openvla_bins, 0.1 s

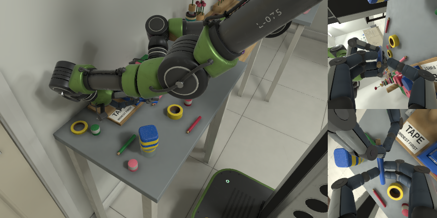R -58 -22 823, -28 88 38, -33 -46 82, 6, tips 0 -13 127, 12 10 130, -12 10 130. L -87 -29 810, 90 10 42, -42 41 81, 17, tips 0 17 130, 12 -17 131, -12 -17 130. Base. Camera 689, 3 -69 -72

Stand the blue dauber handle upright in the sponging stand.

128 128 128 128 128 128 0 128 128 128 128 128 128 128 128 128 128 128 128 128 128 128 34 128 128 128 128 128 128 128 128 128 128 128 128
